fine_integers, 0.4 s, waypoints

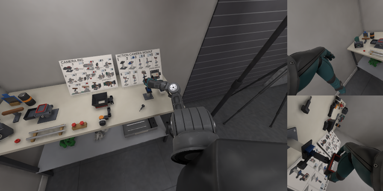R 169 -756 1042, 34 -93 -16, 94 34 1, 43, tips 15 9 125, 15 89 125, 6 45 63, -11 43 56. L 632 81 1276, 13 -15 -98, -99 5 -14, 96, tips 15 12 123, 21 -106 124, 4 -106 125, -13 -107 122. Base. Head -86 46. Camera 166 -80 1570, 5 -69 -72, -100 -7 0
16881,-75645,104221,10509,14805,-8821,4281,1536,899,12452,1543,8887,12545,644,4473,6294,-1073,4297,5583,63163,8109,127583,21345,-22731,3079,9600,1502,1196,12309,2112,-10565,12424,397,-10618,12530,-1256,-10692,12153,0,0,0,-15002,8061

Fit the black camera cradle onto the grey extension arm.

16880,-75638,103816,10476,14912,-8815,2735,1836,3299,12152,1689,6528,12353,643,4423,6359,-1024,4258,5613,63165,8118,127586,21346,-22734,3073,9600,1501,1195,12310,2112,-10562,12425,397,-10616,12531,-1257,-10692,12153,-7,1,4,-14973,8065
